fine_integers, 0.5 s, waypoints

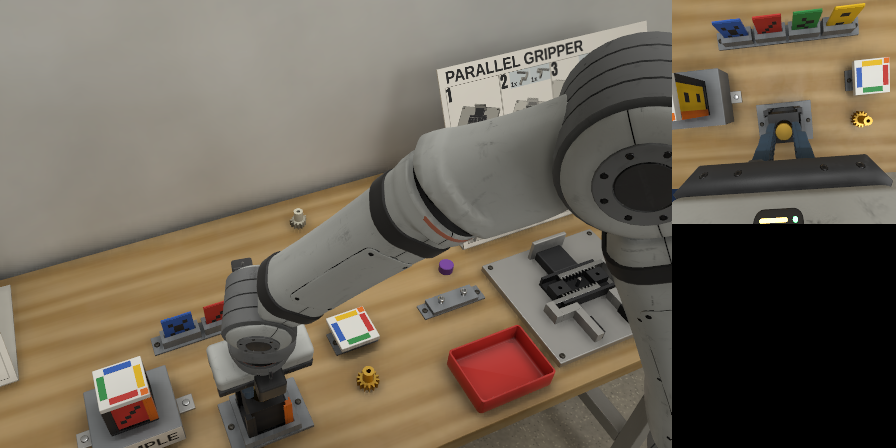R 330 401 883, 25 5 -97, 19 -98 0, 23. Camera -118 400 1584, 70 -15 -69, -21 -98 0
33022,40116,88286,-30788,-2937,-4018,2275

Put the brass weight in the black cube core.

33023,40115,87686,-30782,-2903,-4020,4575
